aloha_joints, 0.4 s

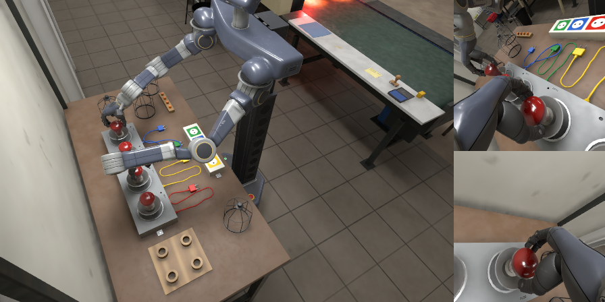R joints 22 54 -67 84 13 -98 77, 576 -145 143, 0 0 -100, 82 -58 0, 57, tips 9 10 124, 25 83 126, 7 82 126, -10 43 56, -22 41 51. L joints 16 69 -51 33 82 -101 -103, 576 147 142, 0 0 -100, 43 90 0, 57, tips 19 -11 125, 24 -84 126, 5 -82 126, -10 -43 56, -22 -42 51. Torso joints 628. Base. Camera 610 877 1117, -34 -52 -78, -88 48 6
[0.286, 1.206, -0.882, 0.579, 1.435, -1.764, -1.799, 0.60, 0.019, -0.011, 0.125, 0.024, -0.084, 0.126, 0.005, -0.082, 0.126, -0.010, -0.043, 0.056, -0.022, -0.042, 0.051, 0.391, 0.938, -1.171, 1.465, 0.224, -1.705, 1.335, 0.59, 0.009, 0.010, 0.124, 0.025, 0.083, 0.126, 0.007, 0.082, 0.126, -0.010, 0.043, 0.056, -0.022, 0.041, 0.051, 0.628, 0.000, 0.000, 0.000]

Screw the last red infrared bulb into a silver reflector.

[0.341, 1.156, -0.865, 0.693, 1.421, -1.711, -1.652, 0.64, 0.016, -0.009, 0.125, 0.024, -0.085, 0.126, 0.006, -0.085, 0.126, -0.010, -0.040, 0.064, -0.021, -0.039, 0.058, 0.451, 0.927, -1.194, 1.510, 0.255, -1.626, 1.213, 0.64, 0.014, 0.009, 0.124, 0.024, 0.085, 0.126, 0.007, 0.085, 0.126, -0.010, 0.041, 0.062, -0.022, 0.039, 0.056, 0.627, 0.000, 0.000, 0.000]
